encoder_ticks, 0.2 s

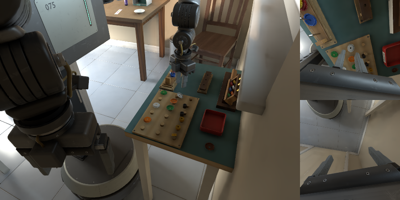R joints 132 46 -126 111 -77 24 -150, 480 -369 273, 0 0 -100, 88 47 0, 110. L joints 98 27 -114 112 -68 -1 54, 470 197 80, 0 0 -100, 87 -50 0, 29. Torso joints 691. Camera 696 -455 588, -39 64 -66, 88 48 -5
3545,2577,611,3306,1177,2322,344,110,3161,2357,749,3326,1270,2033,2658,29,691

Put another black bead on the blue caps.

3549,2576,612,3304,1174,2326,342,110,3154,2268,732,3214,1300,2067,2505,30,688
